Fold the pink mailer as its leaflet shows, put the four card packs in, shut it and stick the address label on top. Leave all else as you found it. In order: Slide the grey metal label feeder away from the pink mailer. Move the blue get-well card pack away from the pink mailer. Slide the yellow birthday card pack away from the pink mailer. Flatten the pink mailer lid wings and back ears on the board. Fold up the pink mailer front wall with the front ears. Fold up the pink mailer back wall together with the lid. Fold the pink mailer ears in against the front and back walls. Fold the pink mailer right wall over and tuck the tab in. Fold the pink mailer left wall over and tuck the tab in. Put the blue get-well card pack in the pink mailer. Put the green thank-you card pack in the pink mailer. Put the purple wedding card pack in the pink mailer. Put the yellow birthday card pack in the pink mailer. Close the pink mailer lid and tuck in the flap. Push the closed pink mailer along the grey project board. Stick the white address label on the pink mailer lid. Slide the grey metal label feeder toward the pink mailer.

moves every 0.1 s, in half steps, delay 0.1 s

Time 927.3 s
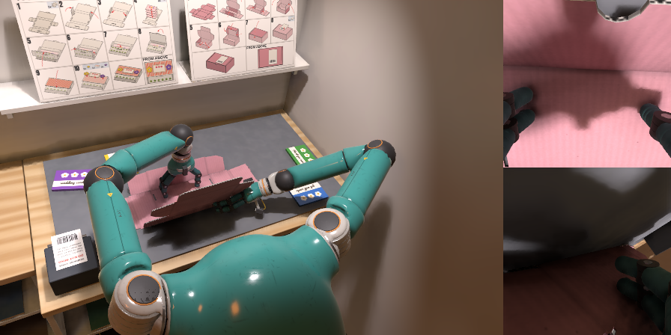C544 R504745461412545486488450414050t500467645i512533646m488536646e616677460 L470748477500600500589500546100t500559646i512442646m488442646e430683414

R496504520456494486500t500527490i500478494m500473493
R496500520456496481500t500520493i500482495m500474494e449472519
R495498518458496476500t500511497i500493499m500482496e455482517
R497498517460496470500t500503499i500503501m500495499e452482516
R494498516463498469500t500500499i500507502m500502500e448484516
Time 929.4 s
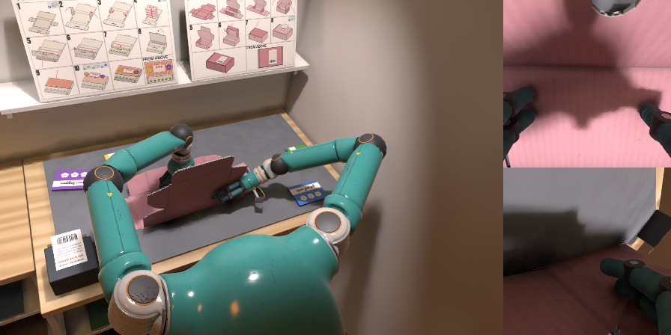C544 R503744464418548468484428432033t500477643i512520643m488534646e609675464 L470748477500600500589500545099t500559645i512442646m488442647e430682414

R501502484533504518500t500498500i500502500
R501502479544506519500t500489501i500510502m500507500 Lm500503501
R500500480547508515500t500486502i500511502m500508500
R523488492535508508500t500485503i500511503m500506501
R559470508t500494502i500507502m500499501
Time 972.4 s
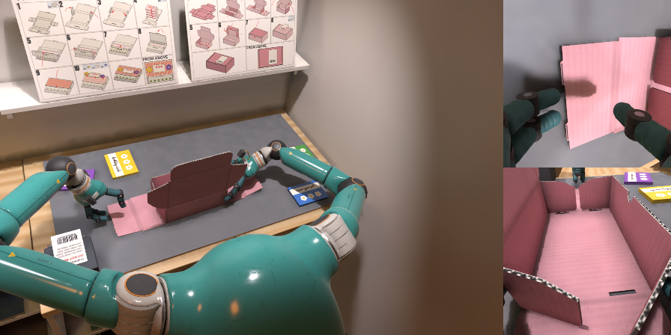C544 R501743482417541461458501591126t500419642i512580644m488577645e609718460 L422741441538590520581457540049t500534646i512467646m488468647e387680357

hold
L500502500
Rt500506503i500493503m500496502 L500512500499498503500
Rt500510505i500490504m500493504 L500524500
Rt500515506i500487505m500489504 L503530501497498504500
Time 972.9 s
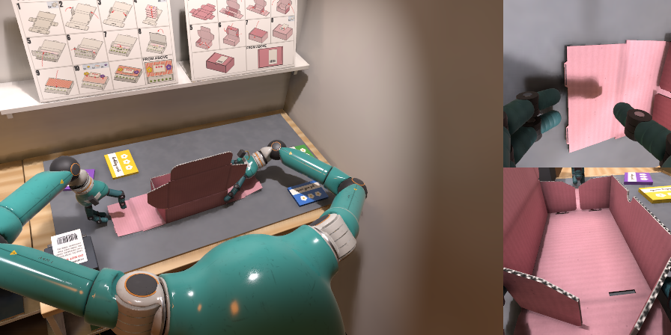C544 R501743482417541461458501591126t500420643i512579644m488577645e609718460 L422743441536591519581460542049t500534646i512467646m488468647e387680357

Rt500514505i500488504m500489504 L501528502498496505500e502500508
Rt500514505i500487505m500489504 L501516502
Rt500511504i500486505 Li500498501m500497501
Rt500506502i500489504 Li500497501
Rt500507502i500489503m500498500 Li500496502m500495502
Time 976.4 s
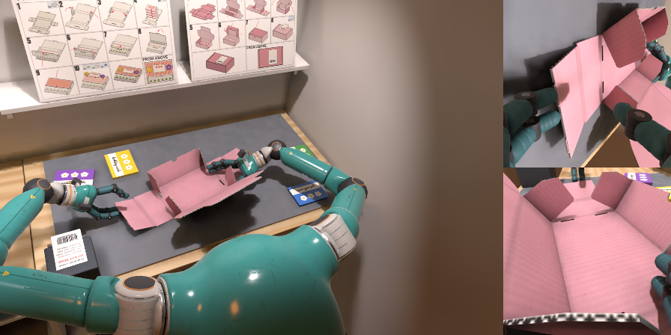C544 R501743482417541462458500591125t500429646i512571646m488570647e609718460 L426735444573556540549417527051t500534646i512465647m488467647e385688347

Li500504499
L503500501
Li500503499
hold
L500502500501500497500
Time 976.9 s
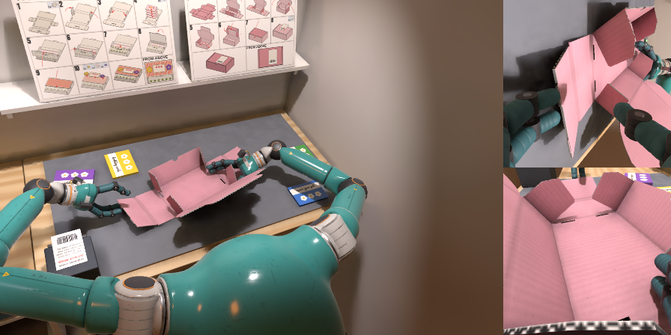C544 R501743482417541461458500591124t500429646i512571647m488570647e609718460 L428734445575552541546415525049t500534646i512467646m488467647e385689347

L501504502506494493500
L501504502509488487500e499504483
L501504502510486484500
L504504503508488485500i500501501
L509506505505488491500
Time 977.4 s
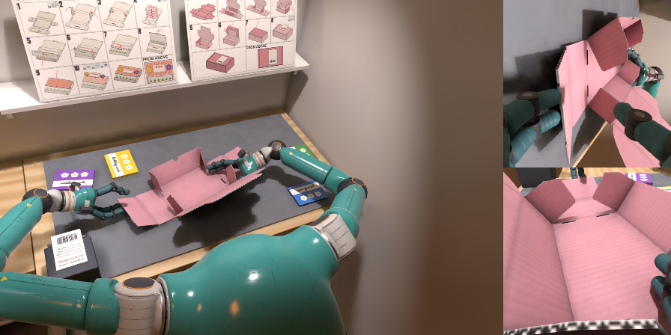C544 R501743482417541461458500591124t500429646i512571647m488570647e609718460 L427734445575543550536410524049t500534646i512468646m488467647e385690344

L514508507503488496500t500495500i500499501m500505500
Rt500499500i500501500m500502500 L514512507498488501500t500496499i500502500m500503499
Rt500498500i500502500 L514516507495490504500t500492498i500505499m500506499
Rm500502500 L511518506494490507500t500493498i500506499m500505499
Rt500501500i500498500m500498500 L510514506494492507500t500493499i500507499m500507499
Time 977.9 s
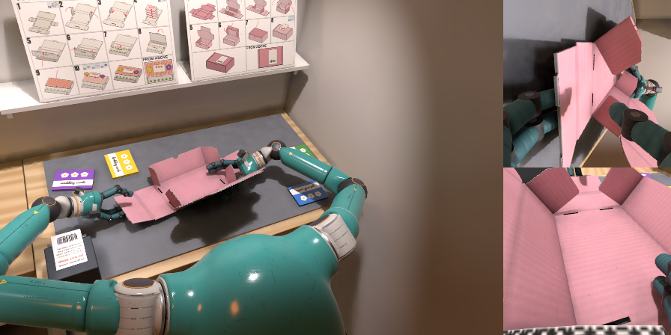C544 R501743482417541461458501591126t500427646i512572647m488572647e609718460 L431737447570543557533410527040t500528644i512470646m488471646e385691342

Rt500501500i500499500m500498500 L505508502496496506500t500493499i500507499m500507499
Ri500498500 Lt500504502i500499501m500499501
Rt500498500i500502500m500502500
Lm500496501
Li500499500
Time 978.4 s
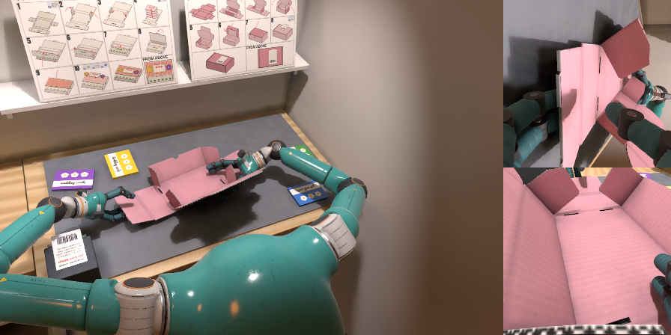C544 R501743482417541461458501591126t500427646i512571647m488572647e609718460 L432739448567546558535411530037t500527645i512472647m488473647e385690342

hold
Rt500502500i500497500m500497500 L500498500
hold
Rt500501500i500501500m500499500
Rt500499500m500502500
hold
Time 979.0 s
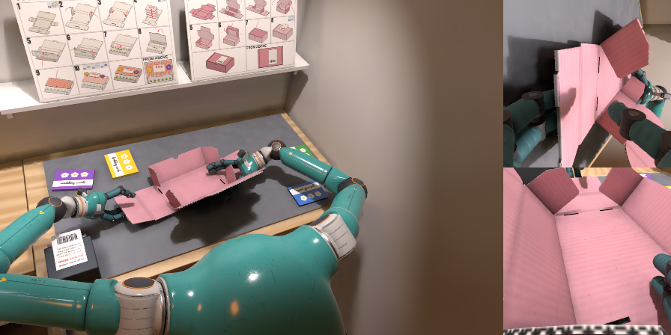C544 R501743482417541461458501591126t500428646i512571647m488570647e609718460 L432739448567546558535411530039t500529646i512472646m488472647e385690342

Lt500498500i500501500m500502500
Rt500501500i500498500m500498500 L500502500t500494500i500510500m500505500
Rt500502500i500497500m500497500 L497504499
L497506499t500494500i500505500m500505500
Rt500499500i500502500m500502500 L496506497t500495500i500505500m500505500
L498508496m500505500
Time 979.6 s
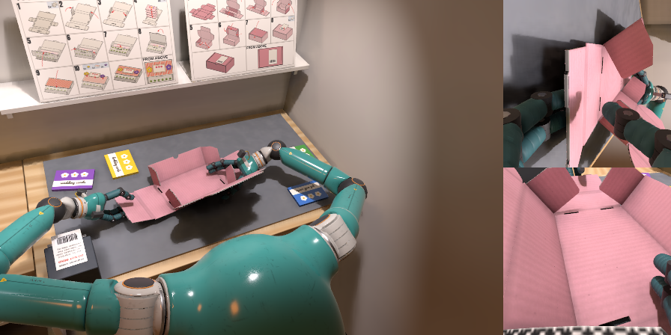C544 R501743482417541461458501591124t500429646i512570647m488570647e609718460 L431740447567546558535411530027t500522646i512479647m488477647e385690342

L496508497t500496498i500504499m500503499
L497508499t500489496i500509497m500508497
L497506499t500482492i500515494m500513495
Ri500499500 L498506496t500479490i500518493m500516494
Rt500501500m500499500 L498506496t500484493i500514495m500513496
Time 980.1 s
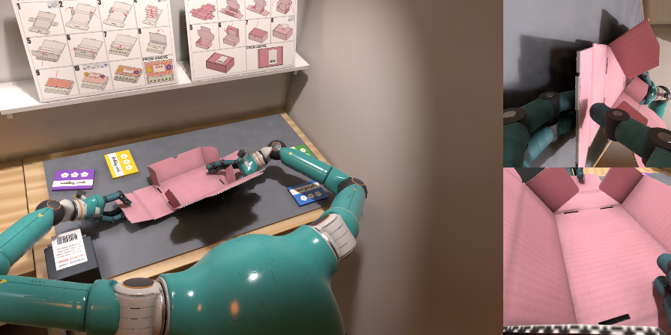C544 R501743482417541461458501591126t500427646i512573647m488573647e609718460 L431742447567546558535411530001t500508641i512490644m488488643e385691342

Rt500499500i500501500m500500499 L497506499i500512496
Ri500501500 L497506499m500509497
Rm500501500 Lt500488495i500513495m500510497
Rt500499499m500501500 Li500513495m500510496
R514494507 Lt500487494m500510496
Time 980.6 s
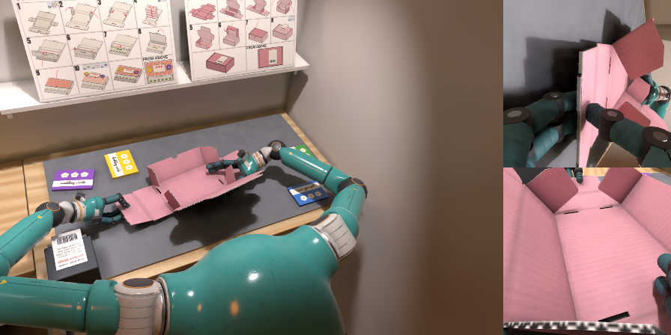C544 R501743482417541461458501591126t500426646i512573647m488573646e609718460 L430743446567546558535411530000t500506641i512491644m488491644e385692342

R534484515 Li500514494m500511495
R545478521
R547478520t500499500i500501500m500501500
R553474524
R563468530e522486490
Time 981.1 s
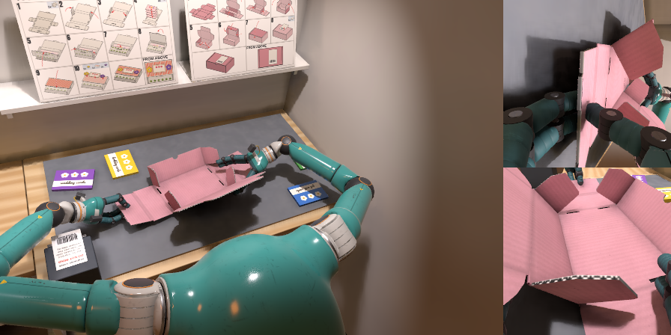C544 R511738486417541462458500591126t500425645i512574647m488574646e613715458 L430743446567546558535411530000t500506642i512491645m488491644e385692342

R572466535e521490488
R573466534e517496490
R553474524e511498495
R523488511
hold
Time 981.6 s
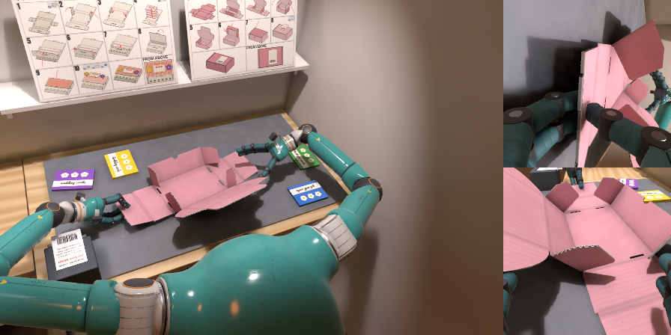C544 R527730494417541462458500591126t500424645i512574647m488574646e619713456 L430743446567546558535411530000t500506642i512491645m488491644e385692342

hold
R495506498501500497500t500499499i500501499m500501499 L497500499
R492508497502500495500t500491494i500510494m500510494 L496500500500502500500
R491508495502500495500t500482488i500518488m500518488 L494500501500506500500
R492508497502500495500t500475482i500526483m500526483 L492500502500508500500
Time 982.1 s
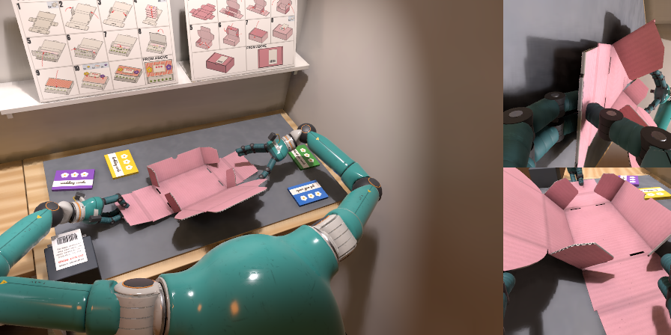C544 R526731493418543462458500591126t500420642i512578644m488578644e618712456 L429743446568546557535411530000t500506642i512492645m488491644e385692342

R492508497502498495500t500481485i500521486m500521486 L492502502500508500500
R492508497502498495500 L491502500500510500500t500486493i500514494m500513495
R492510497502500495500 L489502501500510500500
R492510497502500495500 L490504502499510498500
R492508497505498496500 L492504502499510498500
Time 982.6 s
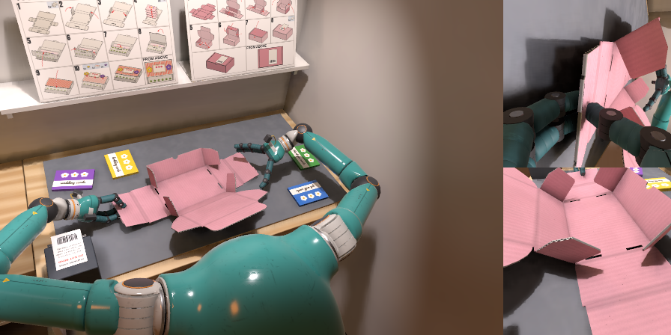C544 R524734493421548462457501590126t500398626i512602629m488601630e617712457 L427743446572546551538411527000t500506642i512492645m488491645e385694344

R492508497505498496500 L492504502500510500500
R492508497502500495500 L492506502500510500500
R492508497502500495500 L492506502500508500500t500485492i500515493m500514493
R492508497502500495500 L493506503500508500500
R491508495502498495500 L495506503500508500500
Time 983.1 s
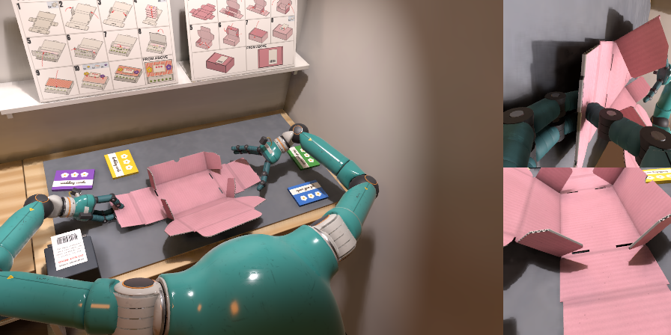C544 R522736492423552463456500590126t500398626i512602629m488601630e616712458 L425745447576546545539411524000t500506642i512492645m488491645e385697348

R492508497502498495500 L495506503500506500500
R492508497502500495500 L496504502500504500500
R496504497503500496500
hold
R500500500
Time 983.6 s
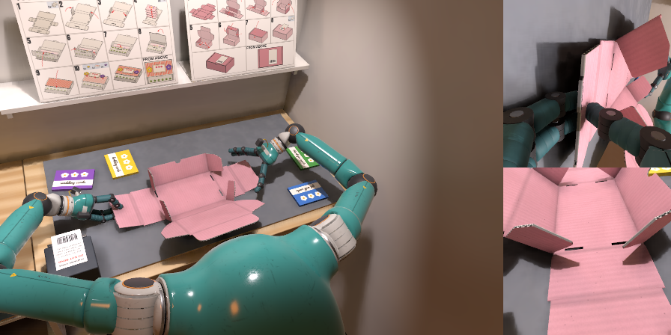C544 R520738491426556463456501590126t500398626i512602629m488601630e615712459 L424746447578546542540411522000t500506642i512492645m488491645e386698351

hold
R498498501t500504504i500495503m500495503
R494484501502500495500t500512510i500487508m500487508 Lt500486493i500514494
R487468501505498491500t500512510i500487508m500487508
R483458501507496488500t500512510i500488508m500488508
R482460500507498486500t500504503i500497502m500497502 L499502498
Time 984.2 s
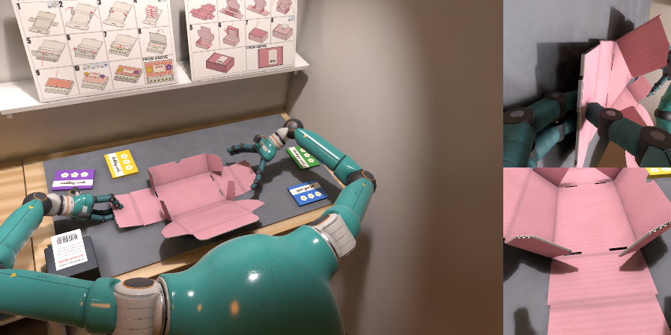C544 R518734491429560464455500589126t500408634i512591636m488590637e613709460 L424746447578546542540411522000t500506642i512492645m488491645e386698351

R482460500507498486500t500505503i500496502m500496502
R480460500507498488500t500503502i500496502m500497502
R478462499507496488500t500505503i500495503m500496502 L500500500
R474464497507496486500t500510505i500491504m500492504
R468466493508496485500t500504503i500496503m500495503
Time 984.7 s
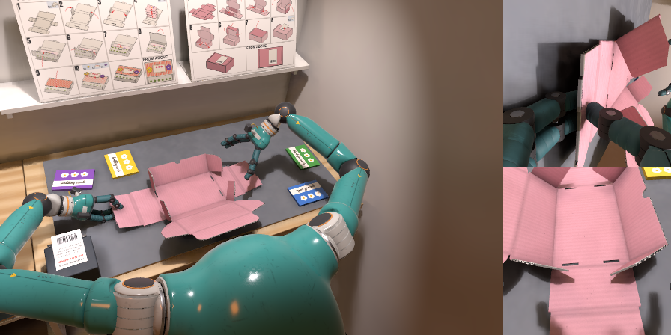C544 R513724491438571466452500588126t500415639i512584640m488584640e607702465 L424746447578546542540411522000t500506642i512492645m488491645e386698351

R461470487510496484500t500508506i500491506m500491506
R456480481512496483500t500506504m500493505
R451488476512496483500t500510503i500491504m500491503
R450496473511496486500t500510501i500489502m500489502
R450502473509496487500i500489501m500489500
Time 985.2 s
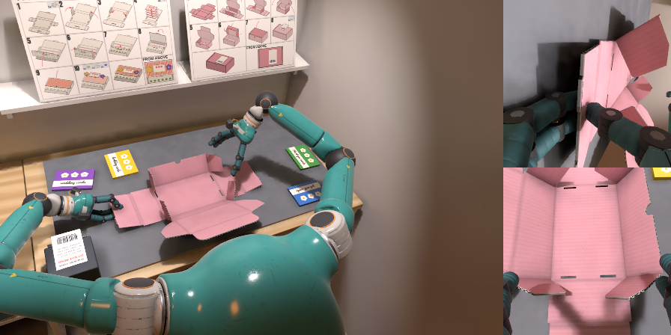C544 R502718487451583472449499586126t500427646i512573646m488572647e594696471 L424746447578546542540411522000t500506642i512492645m488491645e386698351

R450508473509494487500t500503500i500495500m500495500
R450508473512494488500t500501500i500496500m500497500
R451508472510496489500t500502500m500499500e449484509 Lt500487493i500513494m500513493
R453508471509496487500t500506500i500496500m500495500
R452516474510496489500t500509500i500496500
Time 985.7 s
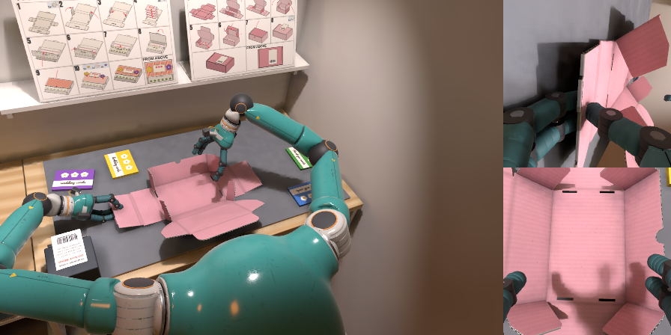C544 R489720479463590478445498583113t500433646i512564647m488564647e580693474 L424746447578546542540411522000t500506642i512492645m488491645e386698351

R456530477510496489500t500504500i500496500m500495500
R469552481507498492500t500502500i500496500m500496500 L498502501498500505500
R482574491t500501500i500496500 L497504499495500509500
R494586496502500499500 L497504499494500510500
R499584498t500500499i500499500m500498500 L498504501494500510500
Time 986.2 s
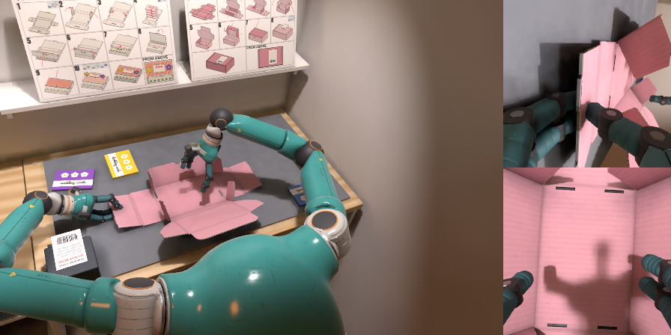C544 R481734475470594483443497582101t500440646i512558647m488557647e570696474 L424746447576550541544413524000t500506643i512492645m488492645e386697351

R499570498500500500500t500506501i500495501m500494501 L497506499494498511500
R500556500t500501500i500499500m500501500 L497506499496498511500
R501544502t500504500i500496500m500497500 L497506499496500506500
R500534500t500499499i500502499m500503499
R502530499
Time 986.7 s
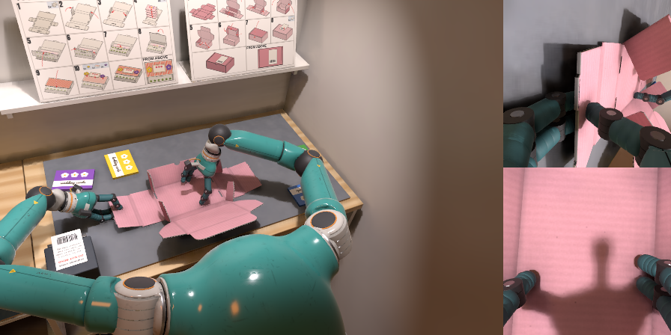C544 R481748475470594483443497582095t500442645i512554647m488555647e571704473 L423747447572557540550418527000t500506643i512492645m488492645e385694352

R502530499m500502500
Rt500499501
Rm500502501
Rm500503501
R502530499 L497504499498500501500
R502532499m500504501 L497502499496502506500
R502534499 L503492501489502519500
L509482505482502528500e503448521
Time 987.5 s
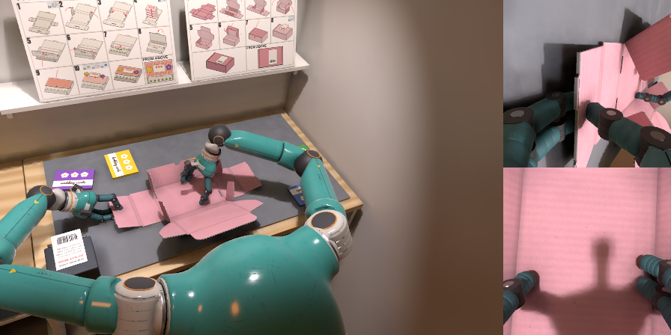C544 R481748475470594482443497582097t500442645i512557646m488555646e571705473 L423747447571559539552419528000t500506643i512492645m488492645e386694352

Rm500505500 L515474508480500534500e506446531
Rt500500501m500506500 L520476510480500534500
L524480513480500534500
Rm500507500 L527482516479502534500
L533486518479502536500
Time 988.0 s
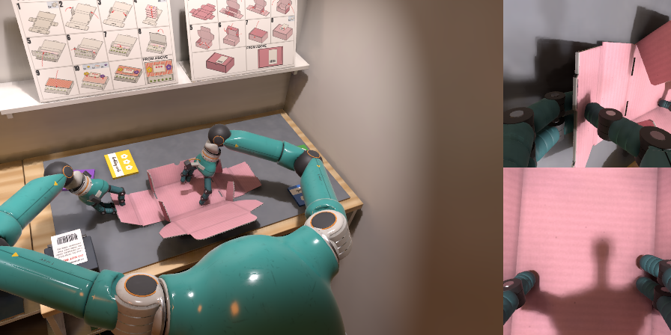C544 R481748475470594483443497582097t500442645i512557646m488555647e571704473 L426742448550582528572443540000t500505642i512491645m488491645e387682359

L530492517483502530500
Rt500499501m500508500 L512500507496500506500
L491508495509500481500t500491496i500511496m500510496
L483514492512500474500t500497499i500504499m500503499
Rt500499501m500508499 L487512495511502477500t500500499i500499500m500499500
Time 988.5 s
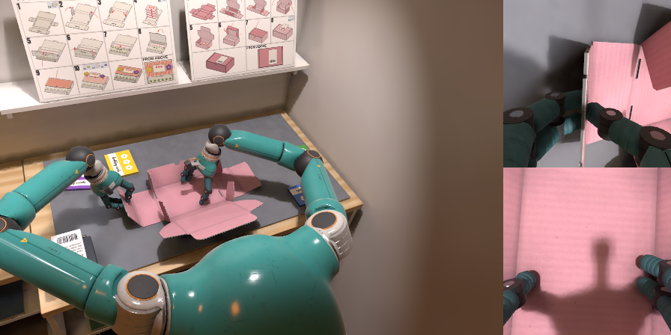C544 R481748475470594483443497582097t500442645i512557646m488556647e571704473 L429740450539590522578456543000t500506642i512491645m488491645e389679365

L492510497511502481500t500502500i500498500m500498500
L491510495509500482500t500499499i500501499m500501499
L489510496509500482500t500501500i500500499m500500499
Rm500503500 L489512496509500482500t500504500i500497500m500497500
Rm500502500 L490512498509500482500t500513502i500490501m500489501
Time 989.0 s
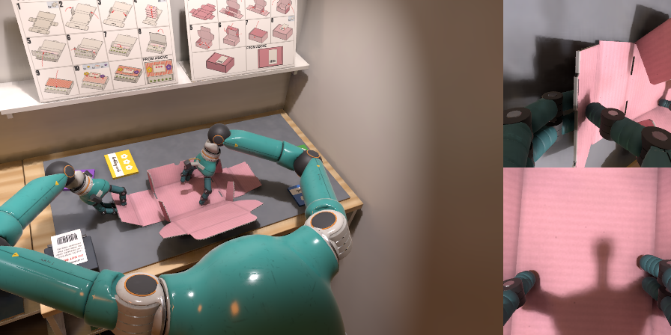C544 R481748475471594482443498582100t500442646i512557646m488560646e570704473 L426742448554579530569438538001t500507642i512489646m488489645e387684358

Rm500501500 L488510497508500483500t500511502i500493501m500492501
Rt500500501 L478498491507500488500t500514502i500489500m500488501
Rm500500501 L466486485505500491500i500493500m500494501e497492479
Rm500499501 L460478481502500495500t500507501m500495501
L463476482501500497500t500505501i500495501m500497501
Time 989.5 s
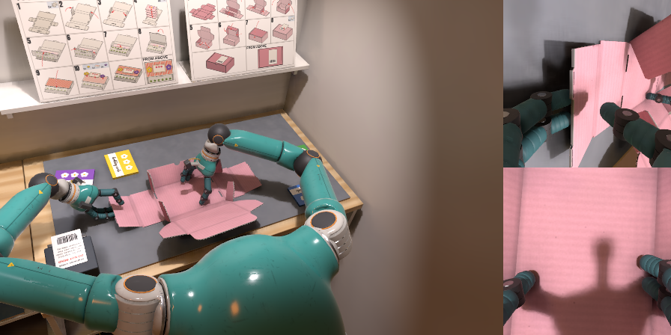C544 R481748475471594482443498582100t500441646i512557646m488560646e570704473 L421742446563569535561428533028t500523645i512478646m488477646e386687352

Ri500499500 L476474487498500501500t500512500i500489500m500489500
R503526496t500504501i500497501m500496501 L489466492496500506500t500514500i500486500m500487500
R503488496t500508501i500494501m500493501 L497460495495500509500
R501442497t500509501i500493501m500492501 L497458495494500510500
R497398499t500503500i500498501m500496501 L500458496493500512500m500497500
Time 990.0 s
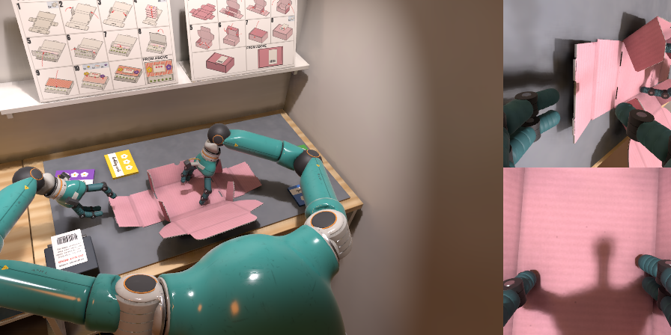C544 R481748475472594482443499582096t500444646i512554647m488559647e570704473 L416734442561571534562430534055t500537645i512465646m488465647e385682348

R503390501501502502500t500495499i500505500m500503500 L505458497493500514500t500504500i500496500m500496500
R511402506497502504500t500481499i500518499m500515499 L520460506490500516500t500510500i500490500m500489500
R524416513494502507500t500476498i500522498m500520498 L534462515487500519500
R545446525491504513500t500480498i500519497m500519497 L549468525488500521500
R562476533486506518500t500490498i500513497m500512497 L561476531487500524500m500497500
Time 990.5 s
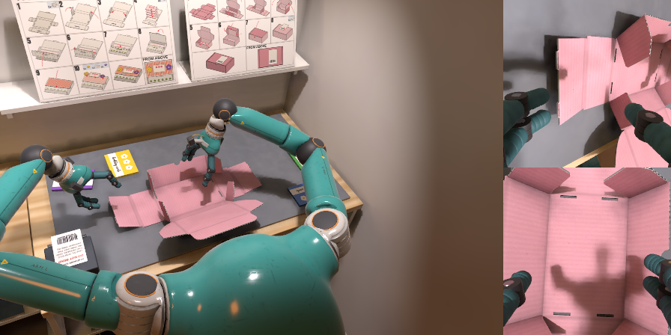C544 R483722476468593482444497583116t500433646i512565647m488566647e572692474 L419723442551582528571442539073t500546645i512455646m488455647e386676351

R569492538484506518500t500494498 L574484540486502527500t500509500i500491500m500491500e525476586
R570496540485506520500t500496498 L585488549486502527500t500511500i500489500m500489500e536472600
R567500539485506520500t500498499i500501500 L591494552486500527500e548472606
R568508537485504520500t500498499i500502499m500503499 L595502552486500527500t500505500
R561516535485504520500t500490493i500510493m500511493 L596506554487500524500
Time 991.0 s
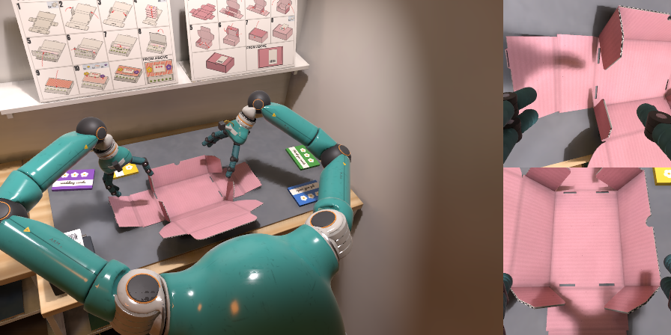C544 R500718485451583472449499586126t500420643i512578644m488578644e592695472 L439719453530594516583466545096t500558645i512444647m488444647e394669374

R552526531485504520500t500483487i500518488m500518488 L594508555487500524500
R540540523486502518500 L594512553487500524500
R530544517490502516500 L593516551489500523500
R520546510493502514500i500504497e524524484 L579536545491500519500
R515546508494500511500 L560560534493500514500
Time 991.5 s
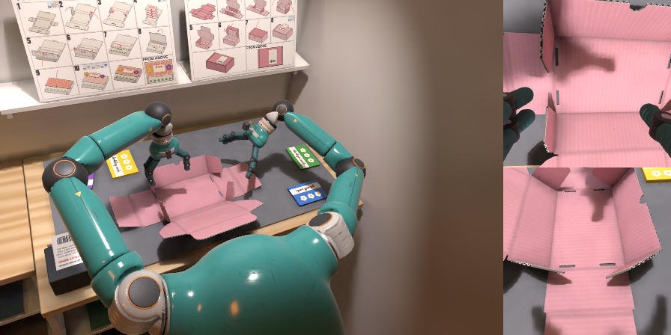C544 R513725492436569464452500587126t500404631i512595633m488594634e605703466 L464721467508600504588491548100t500559645i512442646m488442647e418666403

R511546508494500510500 L534580520497500508500
R510546506492500511500 L511594506499500503500
R510544506493500512500 L500590500
R510542506494500511500 L500578500
R506526504 L502548499
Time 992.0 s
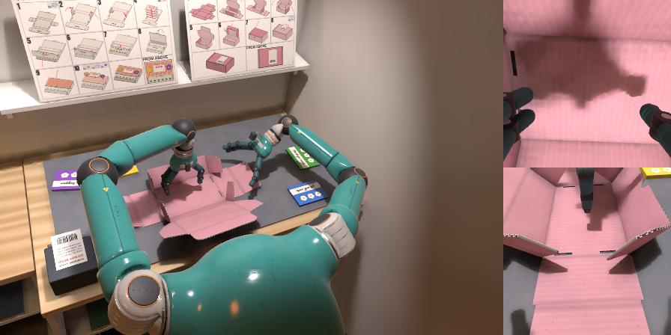C544 R516736495429559460452501588126t500403630i512596633m488595633e607711463 L472742472501600500588499548100t500559645i512442646m488442647e428675412

R503510501
hold
hold
L498514501e504500503
L499528503
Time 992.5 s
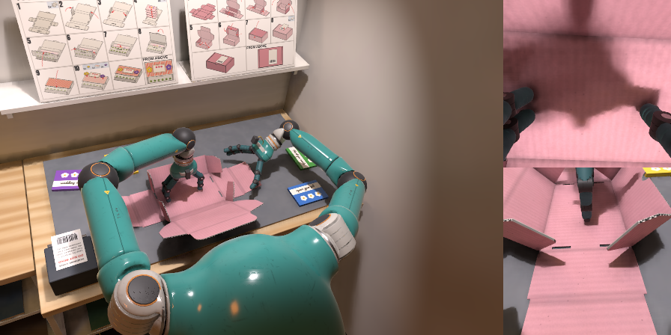C544 R517739495428556460452500588126t500403630i512596633m488595633e608713462 L473748472501600500588499548100t500559645i512442646m488442647e428678412

L500524500
hold
Lm500502501
Li500502501m500503501
hold
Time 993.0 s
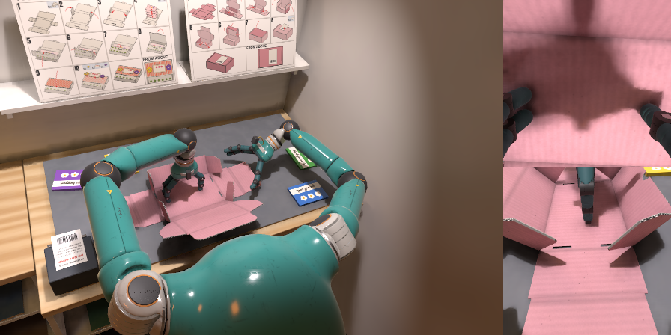C544 R517740495428556460452500588126t500403630i512596633m488595633e608713462 L473749472500600500588500548102t500559645i512441646m488440646e429678413

hold
Lt500499501
R497500504 Li500502502m500504502
Li500503502
hold
L497524499m500505501
Lt500497501m500503501
R494506496501508502500t500495496i500507496m500508496 L497526499t500493501i500505501m500506501
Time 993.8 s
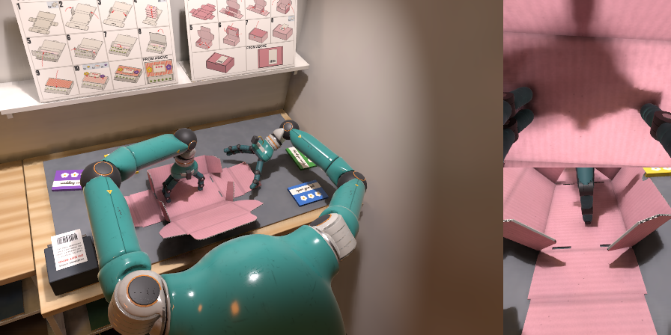C544 R517739495428556460452500588126t500403630i512596633m488595633e607713462 L473749472499600500588500548101t500560646i512441647m488441647e429678413

R483514488503522501500 L497528499t500489501i500508501m500509501
R475520479503530501500
R466524474504532503500t500498498i500501499m500500499 Lm500509501
R458530471504524503500 Lt500491501
R453534471 L497530499t500493501i500507501m500507501
